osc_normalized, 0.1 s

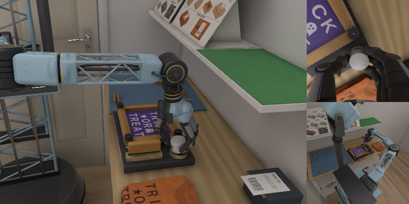R 634 591 80, -1 16 -99, 62 77 12, 45, tips 0 -32 176, 30 23 177, 0 36 179, -30 24 176. Base. Camera 1330 224 621, -83 32 -45, 34 94 4

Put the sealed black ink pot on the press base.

[0.005, 0.010, -0.007, -0.035, 0.005, -0.001, 0.61, 0.000, 0.000, 0.000, 0.000, 0.000, 0.000, 0.000, 0.000, 0.000, 0.000, 0.000, 0.000, 0.000, 0.000, 0.000]
